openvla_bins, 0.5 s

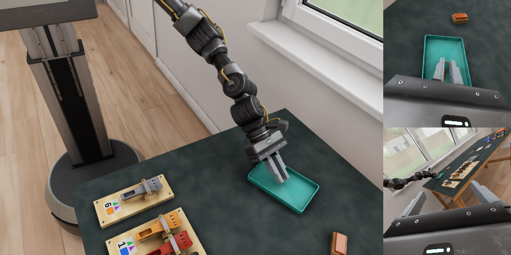R -573 31 645, 97 20 -9, -22 84 -49, 110. L 253 139 797, 46 89 -4, -81 40 -43, 13. Camera 1480, 1 -72 -70

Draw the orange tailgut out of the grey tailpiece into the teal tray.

128 128 128 128 128 128 255 128 131 131 129 129 127 70
